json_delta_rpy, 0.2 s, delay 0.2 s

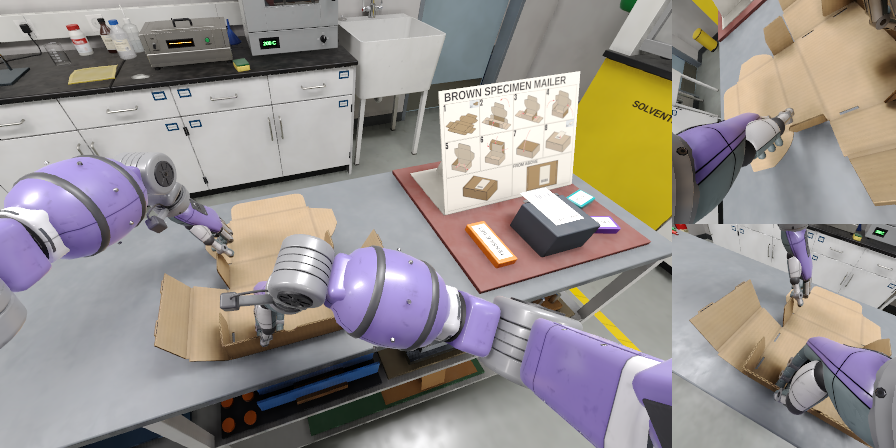R 389 27 61, -33 27 -91, 94 8 -32, 0, tips 16 40 123, 21 53 124, 4 55 123, -12 54 121. L 624 143 53, 0 44 -90, -29 86 42, 0, tips 64 -95 80, 23 -80 105, 5 -84 111, -13 -79 106. Base. Head -17 46. Camera 144 -25 560, 67 -21 -72, -30 -96 0

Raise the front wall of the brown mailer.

{"right": {"index": {"index_x": 0.3, "index_y": -1.8, "index_z": -1.0}}, "left": {"position": {"x": -15.8, "y": -2.0, "z": 9.3}, "rotation": {"roll": -1.0, "pitch": 1.5, "yaw": -0.9}}}
